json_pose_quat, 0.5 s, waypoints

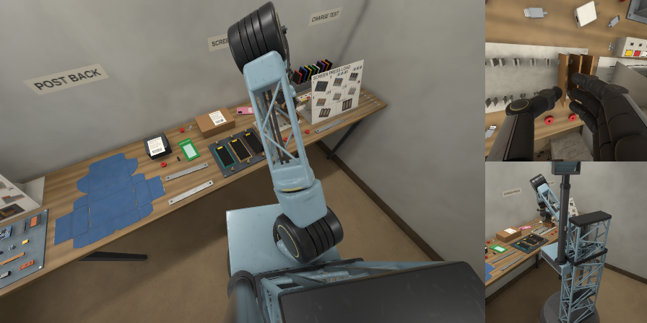R 793 -200 101, 13 -34 -93, 33 -87 36, 15, tips 0 -19 175, 30 18 178, 0 19 177, -30 18 178. Base. Camera 8 193 805, 52 -7 -85, -14 -99 0
{"arm": {"position": [0.793, -0.200, 0.101], "rotation": [0.181, 0.966, 0.179, 0.033], "gripper": 0.015, "thumb": [0.000, -0.019, 0.175], "index": [0.030, 0.018, 0.178], "middle": [0.000, 0.019, 0.177], "ring": [-0.030, 0.018, 0.178]}, "base": [0.000, 0.000, 0.000]}

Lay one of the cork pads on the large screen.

{"arm": {"position": [0.798, -0.208, 0.096], "rotation": [0.179, 0.967, 0.179, 0.035], "gripper": 0.008, "thumb": [0.000, -0.015, 0.174], "index": [0.030, 0.016, 0.177], "middle": [0.000, 0.017, 0.177], "ring": [-0.030, 0.015, 0.178]}}
